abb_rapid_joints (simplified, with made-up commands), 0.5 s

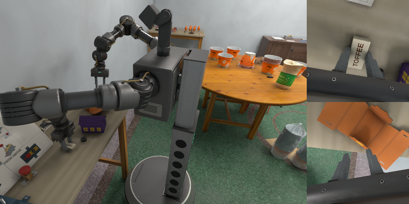R joints 114 16 -117 106 -54 17 64, 502 -77 137, 0 19 -98, 89 45 8, 37. L joints 103 51 -123 121 -66 -4 -18, 426 354 21, 0 0 -100, 10 -99 0, 33. Torso joints 675. Base. Camera -178 820 712, 26 -80 -54, -94 -33 4
T_ROB_R: MoveAbsJ [114.1,16.1,-116.7,105.9,-53.6,17.3,63.9], v10, fine, tool0;
T_ROB_R: g_MoveTo 36.9;
T_ROB_L: MoveAbsJ [103.4,51.3,-123.4,120.7,-66.2,-4.1,-17.9], v10, fine, tool0;
T_ROB_L: g_MoveTo 33.4;
Set_torso [675.1];
Set_base [0.0,0.0,0.0];

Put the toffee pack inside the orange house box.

T_ROB_L: MoveAbsJ [111.7,52.7,-120.1,124.5,-72.5,3.8,-15.0], v150, fine, tool0;
T_ROB_L: g_MoveTo 30.8;
